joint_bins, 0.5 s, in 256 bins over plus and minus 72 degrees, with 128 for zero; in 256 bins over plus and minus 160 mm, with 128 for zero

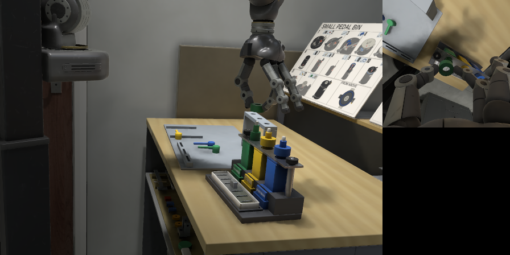R joints 42 32 -14 101 -6 53 13, 390 -456 1051, 0 -5 -100, 5 -100 5, 32, tips 0 -29 176, 30 106 171, 0 27 178, -30 105 171. Torso joints 866. Base. Camera -450 -1146 1234, 64 73 -24, 76 -65 6

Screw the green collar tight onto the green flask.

134 131 132 128 128 123 124 30 128 128 128 128 128 128 128 130 129 128 128 128 128 128 128 128
